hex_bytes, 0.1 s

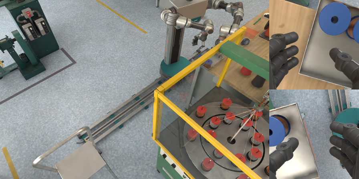R 533 1270 1487, -22 98 -3, -48 -8 88, 49, tips 0 -34 145, 23 33 146, 0 33 146, -23 33 146. L 682 1259 1356, -6 98 -19, -78 7 62, 49, tips 0 34 145, 23 -33 147, 0 -33 147, -23 -33 147. Base. Camera 2277, -4 79 61, 100 5 0

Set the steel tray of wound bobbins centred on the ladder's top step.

7917CD82080B81B7A19BD8008008008008008008008008008008008007ED7CD8587FD8298849AB800800800800800800800800800800800800800800800
